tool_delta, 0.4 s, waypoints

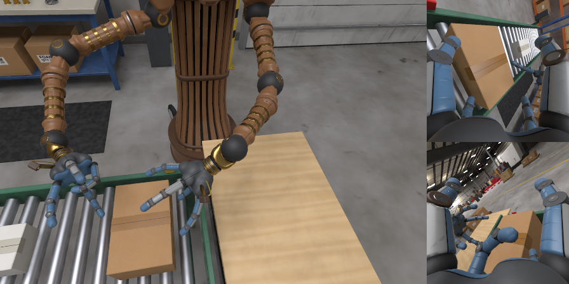R -329 653 271, 69 0 -72, -7 99 -7, 195, tips 0 -110 179, 110 0 179, 0 140 161, 26 0 114. L -115 700 286, -74 56 -37, -36 -79 -49, 195, tips 0 110 179, 110 0 179, 0 -110 179, -110 0 179. Camera 958, 4 79 61, 100 -5 0

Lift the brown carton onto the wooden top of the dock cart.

R508531524500500500500t500500500i500500500m500499501r500500500 L510454533
